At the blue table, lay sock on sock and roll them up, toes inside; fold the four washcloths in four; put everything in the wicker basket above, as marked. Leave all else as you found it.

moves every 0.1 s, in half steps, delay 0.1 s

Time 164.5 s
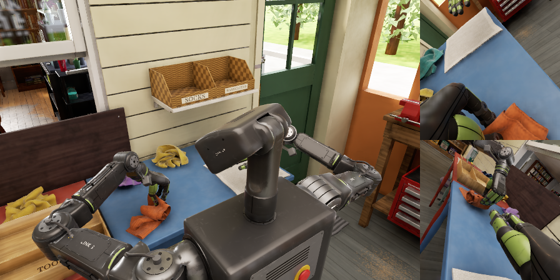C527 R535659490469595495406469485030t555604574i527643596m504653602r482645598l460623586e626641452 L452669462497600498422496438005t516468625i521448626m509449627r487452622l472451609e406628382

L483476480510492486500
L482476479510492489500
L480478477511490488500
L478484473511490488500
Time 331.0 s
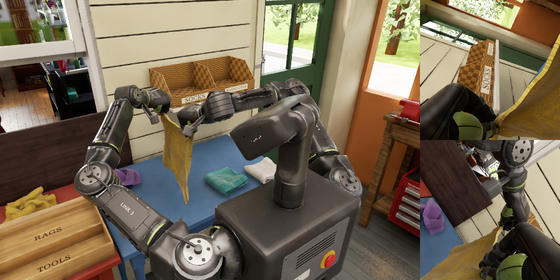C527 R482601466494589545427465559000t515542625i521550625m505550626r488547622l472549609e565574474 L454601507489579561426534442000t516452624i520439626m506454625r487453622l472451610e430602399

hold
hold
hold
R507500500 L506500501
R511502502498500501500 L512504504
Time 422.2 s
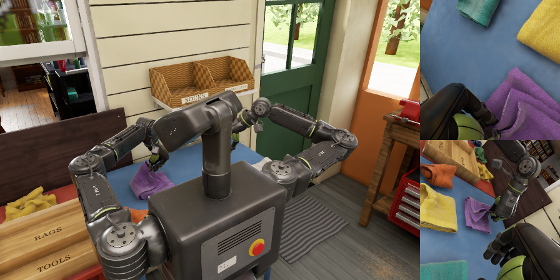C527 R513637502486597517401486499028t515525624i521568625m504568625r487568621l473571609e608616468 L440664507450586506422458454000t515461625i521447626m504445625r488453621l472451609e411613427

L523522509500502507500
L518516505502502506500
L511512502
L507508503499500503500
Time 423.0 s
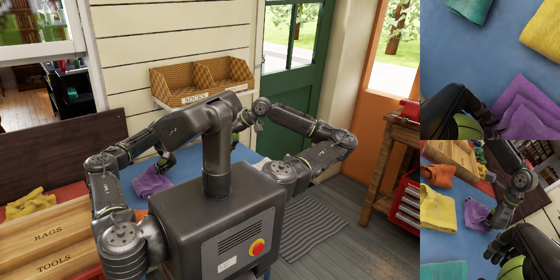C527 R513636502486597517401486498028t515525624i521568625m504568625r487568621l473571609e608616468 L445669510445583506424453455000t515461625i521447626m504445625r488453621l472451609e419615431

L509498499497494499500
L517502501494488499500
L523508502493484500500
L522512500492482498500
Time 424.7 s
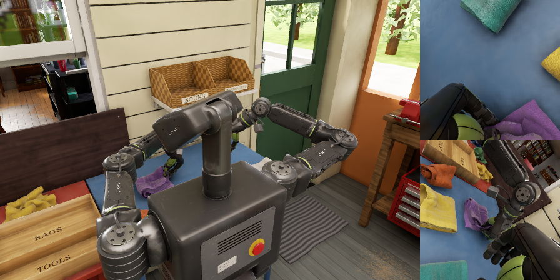C527 R513636502486597517401486499028t515525624i521568625m504568625r487568621l473571609e608616468 L453674512448585492431453446000t514461625i521447626m504445625r488453621l472451609e430618436

hold
L499496498
L501494497t503476489i499513494m500503498r499495501l499495501
L501492497t501496497i500498499m500494500r499486501l499488501
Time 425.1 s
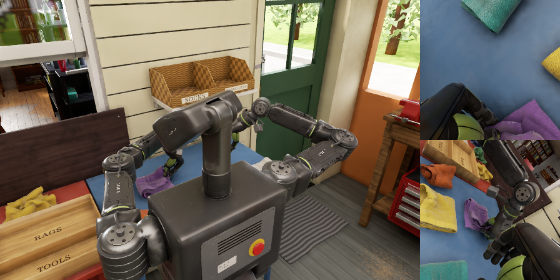C527 R513636502486597517401486499028t515525624i521568625m504568625r487568621l473571609e608616468 L453673512448585492431453445000t514461625i521447626m504445625r487452622l472450610e430618436

L501490497t501511499i500487499m500488500r500483500l500483500
Lt501514500i500486499m500489501r501489500
L501494497t500514500i500488499r501492500l501494499
Lt500506500i500496500m500498500l501495499
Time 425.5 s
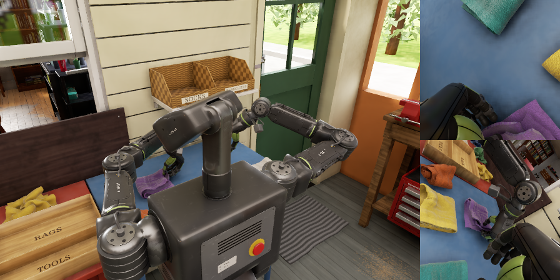C527 R513636502486597517401486499028t515525624i521568625m504568625r487568621l473571609e608616468 L453672512448585492431453445022t515471624i521434625m504433625r488436622l472434610e430617436

Lt500501500
hold
Li500501500
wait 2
L504494500502502499500
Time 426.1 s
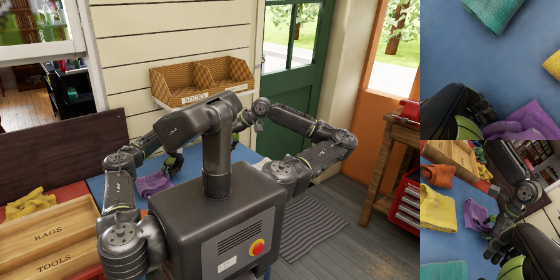C527 R513636502486597517401486499028t515525624i521568625m504568625r487568621l473571609e608616468 L453672512448585492431453445026t515474624i521433625m504433625r488432622l473430609e430617436

L509492504505502497500
L514486508509502492500
L517480508511502488500
L511466502512500485500e475488490
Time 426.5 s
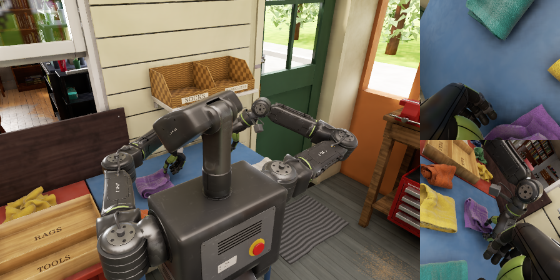C527 R513636502486597517401486498028t515525624i521568625m504568625r487568621l473571609e608616468 L456670514452588497428458444026t515474624i521433625m504433625r488432622l473430609e430617436

Re502500499 L503454493515500483500e457482485
L501446487517500482500e449480480
L500446478514498481500
L494442473509496485500
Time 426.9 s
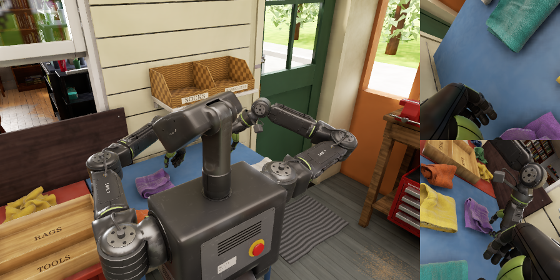C527 R513637502486597517401486499028t515525624i521568625m504568625r487568621l473571609e608616468 L458661513463593507424474441026t515474624i521433625m504433625r488432622l473430609e421614432

L486452466504494491500
L476458458502492492500
L468462454502492492500
L466468450502492492500
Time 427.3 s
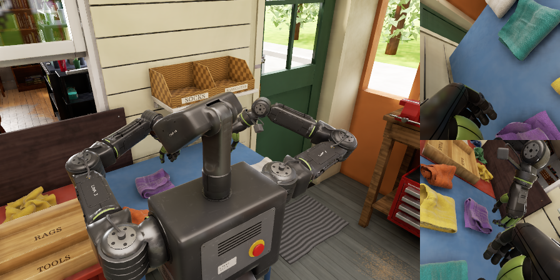C527 R513636502486597517401486499028t515525624i521568625m504568625r487568621l473571609e608617468 L454651505470595509425483436026t515474624i521433625m504433625r488432622l473430609e410610426

L469476448501492494500
L472480449500492496500
L475484450498492497500
L477486448499492498500
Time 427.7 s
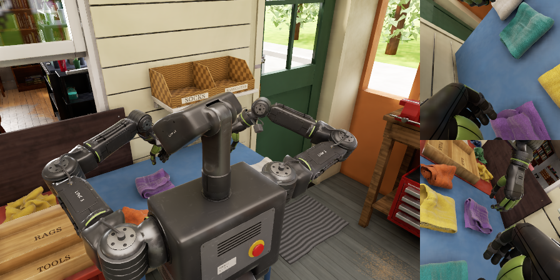C527 R513636502486597517401486498028t515525624i521568625m504568625r487568621l473571609e608617468 L448646495474596508429486431026t515474624i521433625m504433625r488432622l473430609e399609417

L476486447499492498500e466486462
L477488446496494498500
L479492449496494498500
L484496456499494498500
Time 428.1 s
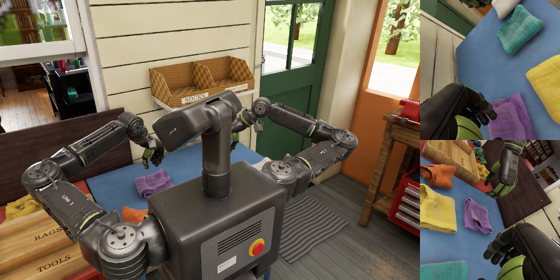C527 R513636502486597517401486498028t515525624i521568625m504568625r487568621l473571609e608616468 L443644483475597505432486428026t515474624i521433625m504433625r488432622l473430609e391607409

L486496464499496498500
L490496473
L494498483500498500500
L496498490500498500500
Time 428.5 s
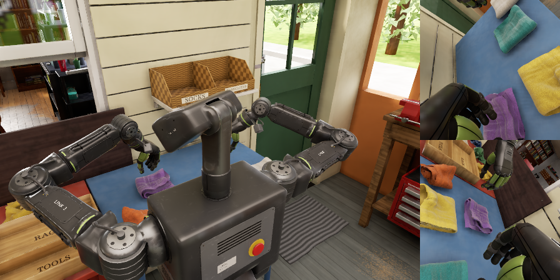C527 R513636502486597517401486498028t515525624i521568625m504568625r487568621l473571609e608616468 L441644477476597504434486426026t515474624i521433625m504433625r488432622l473430609e387607402

hold
hold
R493498497500498500500t500494500i500506500m500506500r500506500l500506500 L500498496t500506500i500494500m500494500r500493500l500494500
R487498494 L499498491t500517500i500483500m500485500r500486500l500486501
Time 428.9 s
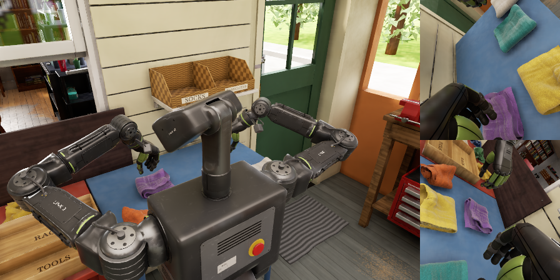C527 R513636502486597517401486498028t515525624i521568625m504569625r487569621l473571609e608616468 L440644476475597504435486426027t515474624i521433625m504432625r488432622l473429609e386607402

R477498493502496499500r500505500 L495498484501498497500m500485500
R469498492502494496500 L494498480502498496500m500490500r500490499l500493500
R460498493502494496500 L492500477502498496500l500496499
R451498491502492496500 L492500472502496496500
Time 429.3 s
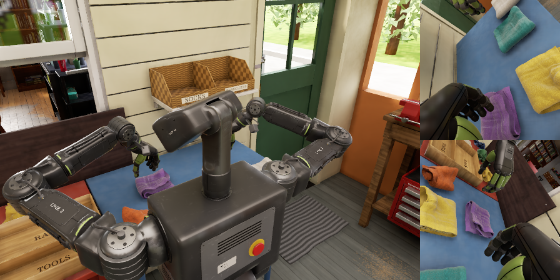C527 R507637501487598517401488495040t515520624i521574625m504574625r487575621l473576609e605615472 L440644473477597504435488425059t515490624i521416625m504416625r488417622l473416610e385608399

R442500492502490496500 L491498468504496495500
R435502491502488496500e450482544 L489498464503496493500
R431504489502488496500 L488500463503494493500
R431504489504488495500 L490502462503494493500
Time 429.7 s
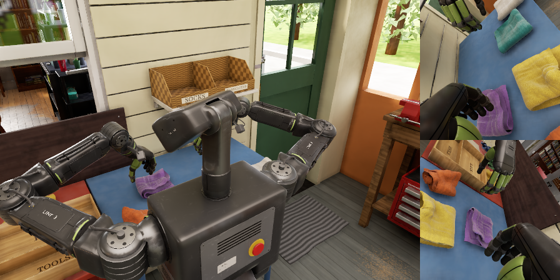C527 R494637500488598518401491487040t515519624i521574625m504574625r487575621l473576609e595613481 L438644466481598506437492422060t515491624i521416625m504416625r488415621l473413609e381610392

R431506489504488495500 L491502463505496492500
R432508491504488495500 L491500463505496492500
R431508492501488494500 L491500463503496493500
R432508494502488496500 L492502465503496493500
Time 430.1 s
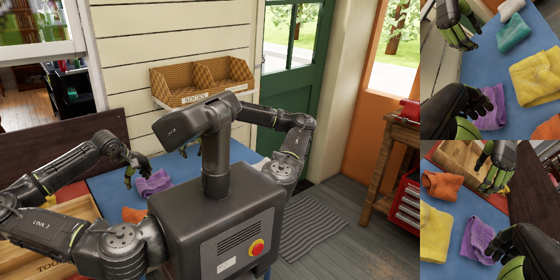C527 R479639498491598519403495477040t515519624i521574625m504574625r487575621l473576609e581610490 L436645459486599508440498420060t515491624i521416625m504416625r488415621l473413609e377612383

R434510493504486495500 L493504467503496493500
R434512493504486495500 L493504467504496495500
R432516494502486496500e426496518 L495504465504496495500
R432518494502486496500e426494514 L495506465503496493500
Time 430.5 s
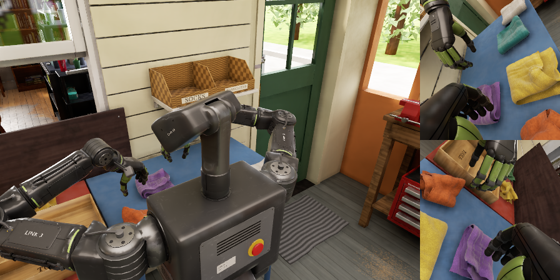C527 R464642497493598520405499467040t515519624i521574625m504574625r487575621l473576609e565609496 L434646452490599511442503418060t515491624i521416625m504416625r488415621l473413609e375614374

R435520494502486496500 L494506468503498493500
R436522496502486496500 L495508470503498493500
R438524497502486496500 L497510473503498493500
R438526497502486496500 L498510475503496493500
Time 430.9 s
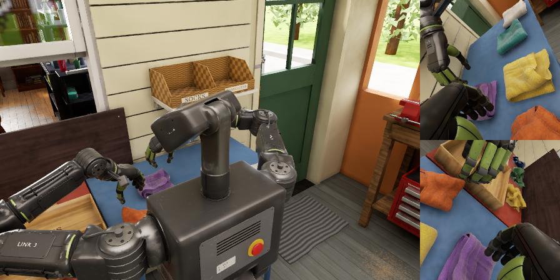C527 R449647496494598520410503457040t515519624i521574625m504574625r487575621l473576609e548609498 L433648445495599513444508417060t515491624i521416625m504416625r488415621l473413609e374617364

R442530499501488494500 L500510478504496495500
R448532500498490494500 L500514481502498496500
R455532500497492495500 L500514486
R460528500498494497500 L501514487501500497500
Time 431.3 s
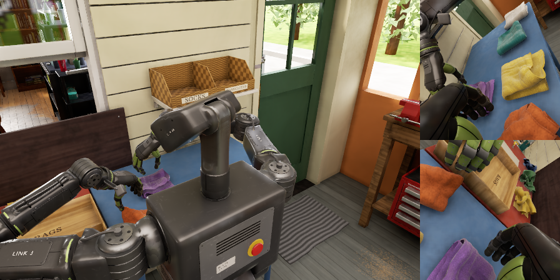C527 R437655496497598519414507449040t515519624i521574625m504574625r487575621l473576609e533612498 L433651441498599515447512416060t515491624i521416625m504416625r488415621l473413609e374619356

R469524500498496497500 L504512491
R477520501499496498500e464506492 L502510492502498499500
R484514501499496498500 L502508496e499496491
R491508501 L503504498e500496493
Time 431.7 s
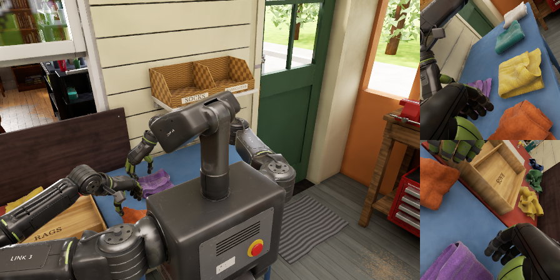C527 R430660496500599517416509446040t515519624i521574625m504574625r487575621l473576609e523615496 L433654439499599516447513416060t515491624i521416625m504416625r488415621l473413609e374620353

hold
hold
hold
L502498499
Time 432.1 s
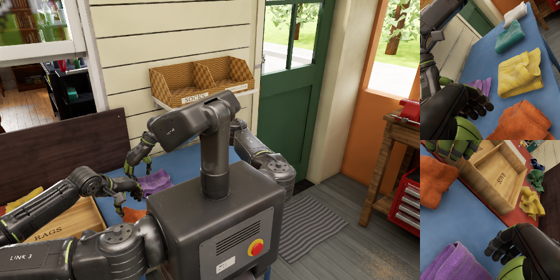C527 R429661496500599517417509446040t515519624i521574625m504574625r487575621l473576609e521615495 L433654439500599516447513416060t515491624i521416625m504416625r488415621l473413609e374620352

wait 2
L504498500
R506498501 L506498501
L506498501
hold
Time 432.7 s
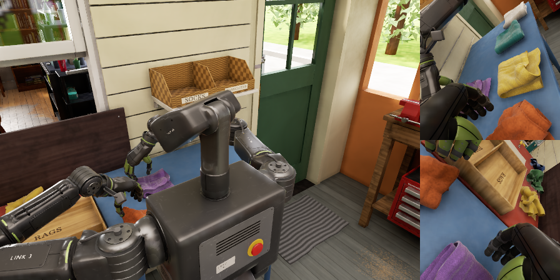C527 R429661496500599517416509446040t515519624i521574625m504574625r487575621l473576609e522615495 L433654439500599516447513416060t515491624i521416625m504416625r488415621l473413609e374620352

hold
R499502498t500504500i500496500m500495500r500495500l500496500
R493510497499502498500t500508499i500497500m500498500
R490518495498504497500t500504500i500497500m500497500
R488524493500504496500t501509498i500495499m500497499r500499500
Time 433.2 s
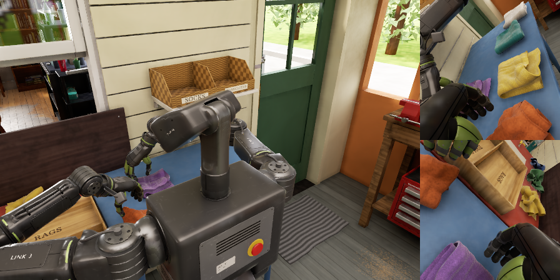C527 R428662496500599516416509446033t515523624i521571625m504571625r487571621l472573609e521616495 L433654439499599516447513416060t515491624i521416625m504416625r488415621l473413609e374620352

R490528495500504496500t500498500i501500500m500499500
R493530497497504495500i500501500
R497530499498504497500t499496501
R500530500501504497500
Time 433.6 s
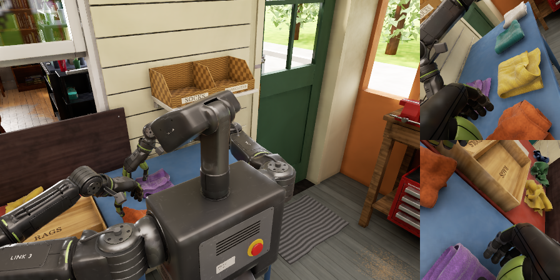C527 R426669495505599515415512449030t515525624i521570625m504570625r487570621l473573609e517618494 L433654439499599516447513416060t515491624i521416625m504416625r488415621l473413609e374620352

R500524500501502497500
R502514499499502498500
R502506499
hold
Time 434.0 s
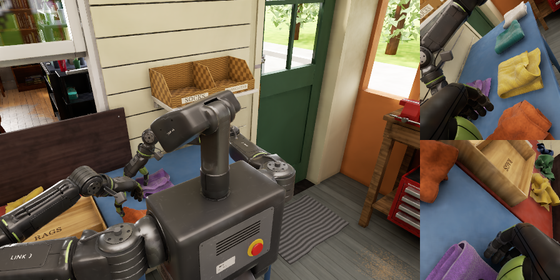C527 R425674495507599514414514451031t515524624i521570625m504570625r487570621l473573609e515621493 L433654439499599516447513416060t515491624i521416625m504416625r488415621l473413609e374620353

hold
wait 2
R502500499
R502502499
R502504499
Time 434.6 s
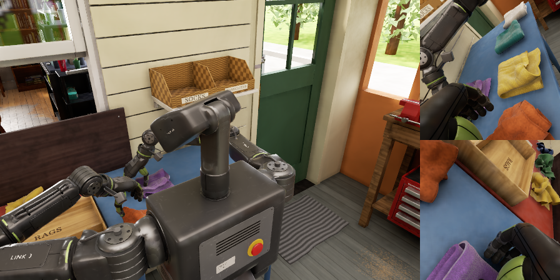C527 R425675495507599514414513451031t515524624i521570625m504570625r487570621l473573609e515621493 L433654439499599516447513416060t515491624i521416625m504416625r488415621l473413609e374620353

R503504501
R504504500t501500500
R504504500
Rt501500501
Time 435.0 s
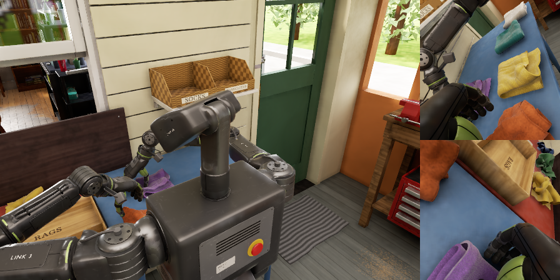C527 R425676495507599514414513451031t515524624i521570625m504570625r487570621l473573609e515622493 L433654439499599516447513416060t515491624i521416625m504416625r488415621l473413609e374620353

R502500499
hold
Rt501499500
hold
R503502501
R503504501
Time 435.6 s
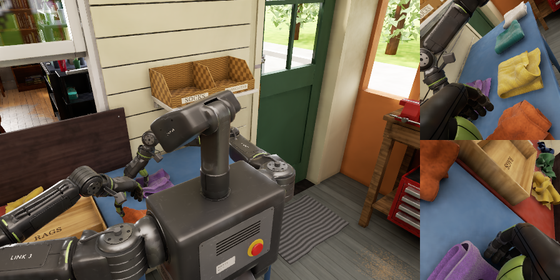C527 R425676495507599514414514451031t515524625i521570625m504570625r487570621l473573609e515622493 L433654439499599516447513416060t515491624i521416625m504416625r488415621l473413609e374620353

hold
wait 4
R504504500t500505500i500496500m500495500r500495500l500495500
R507504500
R509502504t500506500i500496500m500495500r500495500l500495500
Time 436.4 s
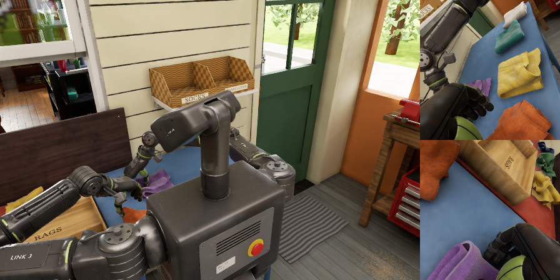C527 R426676495507599514414514451026t515525625i521567625m504566625r487566621l472569609e515622493 L433654439499599516447513416060t515491624i521416625m504416625r488415621l473413609e374620353

R509502504t500506500i500496500m500495500r500495500l500495500
R507504503t500505500i500496500m500495500r500495500l500495500
R507504503t500505500i500496500m500495500r500495500l500495500
R509504504t500507499i500496500m500495500r500495500l500495500
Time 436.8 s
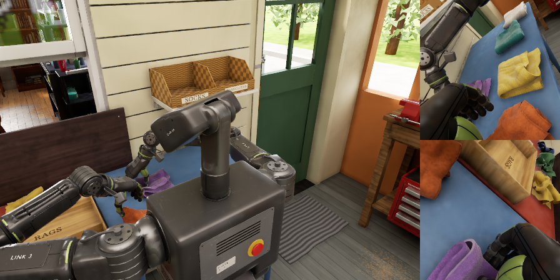C527 R427676496507599514414514451017t515530625i521563625m504561625r487560621l472563609e516622493 L433654439499599516447513416060t515491624i521416625m504416625r488415621l473413609e374620353

R510504505t500507499i500496500m500495500r500495500l500495500
Rt500507499i500495500m500494499r500495500l500495500
Ri500495500m500494500r500495500l500495500
Rt500501500i500494500m500494500r500495500l500495500
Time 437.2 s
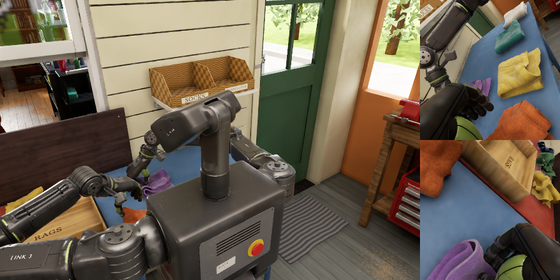C527 R427676496507599514414513451010t515533625i521559626m504557626r487555622l472557609e517622494 L433654439499599516447513416060t515491624i521416625m504416625r488415621l473413609e374620353

Ri500494499m500493499r500494500l501495500
Rt500502499i500493499m500492498r500494500l501495500
Ri500493499m500493499
Ri500493499m501497499
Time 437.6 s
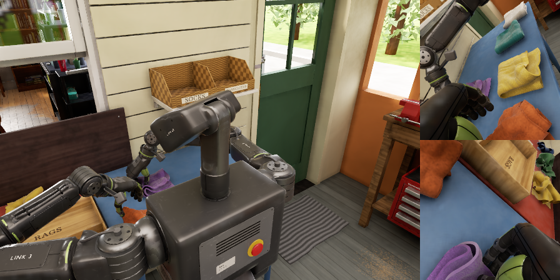C527 R427676496507599514414513451008t515530625i521555626m503552626r487548622l473551609e517622494 L433654439500599516447513416060t515491624i521416625m504416625r488415621l473413609e374620353

Ri500493499l500499500
Rt501513497m501495498
Rt502525492i499489495m501492496
Rt504536486i498484492m501489494
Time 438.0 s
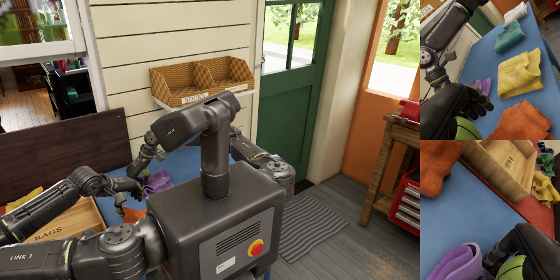C527 R427676496507599514414513451007t515529625i522551626m504550626r487547622l473549609e517622494 L433654439499599516447513416060t515491624i521416625m504416625r488415621l473413609e374620353

Rt504538484i498483492m501488494
hold
hold
hold
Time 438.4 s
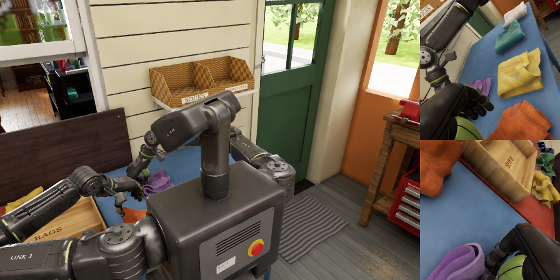C527 R427676496507599514414513451004t514531625i519552626m506550627r487547622l473549609e517622494 L433654439499599516447513416060t515491624i521416625m504416625r488415621l473413609e374620353

R506500501
R507494503
R507486503
R507478503499500503500
R508474502
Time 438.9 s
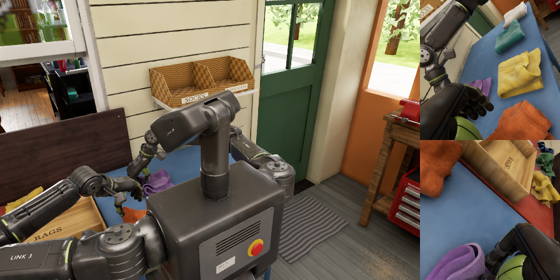C527 R428674497507599514414513451004t514532625i518552626m506550627r487547622l473549609e518621494 L433654439500599516447513416060t515491624i521416625m504416625r488415621l473413609e374620353

R510474501500500504500
R510474501502500506500
R509474504502500506500
R508478502500500504500
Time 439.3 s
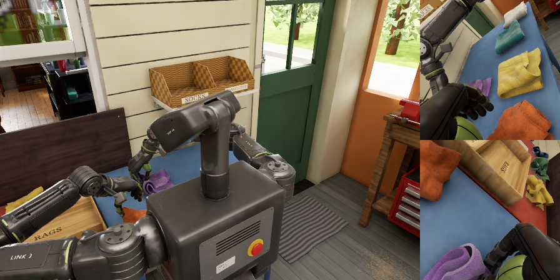C527 R429670497504599515414511451004t514532625i518552626m506550627r487547622l473549609e521620495 L433654439499599516447513416060t515491624i521416625m504416625r488415621l473413609e374620352

R508486502
hold
R503496501
hold
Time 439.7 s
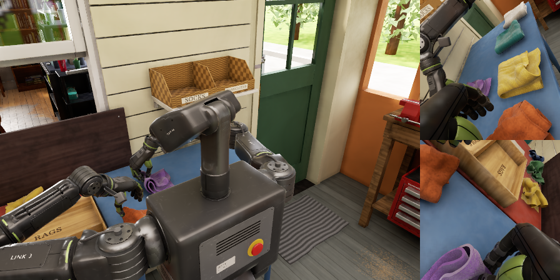C527 R430667498502599515414509451004t514532625i518552626m506550627r487547622l473549609e523619496 L433654439499599516447513416060t515491624i521416625m504416625r488415621l473413609e374620352

hold
R504494500501500502500
R507488500
R511480502502500503500
R514474503500500504500
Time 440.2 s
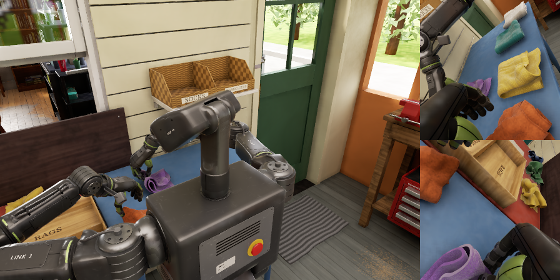C527 R431665498501599516414509451004t514532625i518552626m506550627r487547622l473549609e524618496 L433654439500599516447513416060t515491624i521416625m504416625r488415621l473413609e374620352

R518468505502500506500
R520462506502498506500i501481491
R522456505503498505500e527478504
R523454502502500506500e527476504
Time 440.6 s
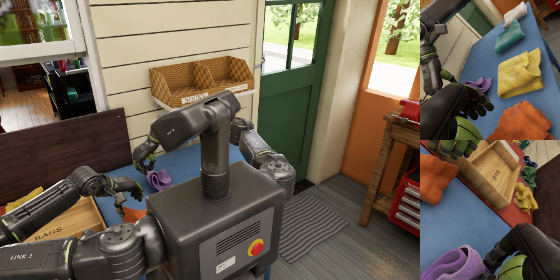C527 R434658499497599517414506450004t514532625i519552626m506550627r487547622l473549609e528617497 L433654439500599516447513416060t515491624i521416625m504416625r488415621l473413609e374620352

R523452499502500506500
R525454498502498506500
R526452496500498504500
R525454494499498506500
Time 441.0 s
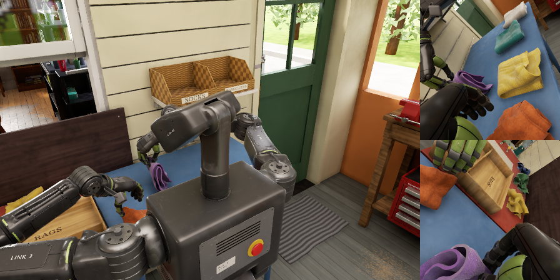C527 R439648499492598518414503449004t514532625i520552626m506550627r487547622l473549609e534612498 L433654439500599516447513416060t515491624i521416625m504416625r488415621l473413609e374620352

R522454490
R522454490500500504500
R520454487
R520454487501500502500
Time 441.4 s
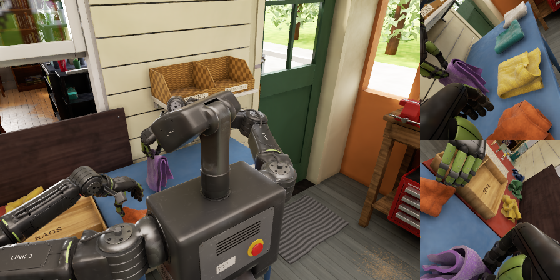C527 R443638498489598518414500449004t514533625i520552626m506551627r487547622l473549609e539609498 L433654439499599516447513416060t515491624i521416625m504416625r488415621l473413609e374620352

R521454484503498501500e517472496
R521454484
R520456483501500502500
R517460482
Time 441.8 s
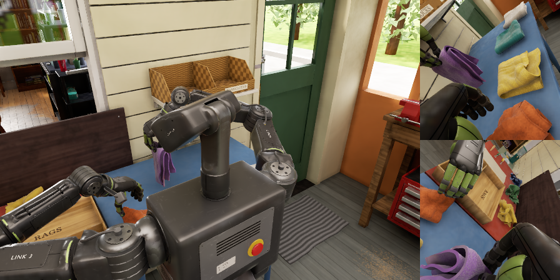C527 R448628494488597519414499448004t514533625i520552626m506551627r487547622l473549609e544603498 L433654439499599516447513416060t515491624i521416625m504416625r488415621l473413609e374620353

R514466484503500501500
R511474488
R511482491
R507486493
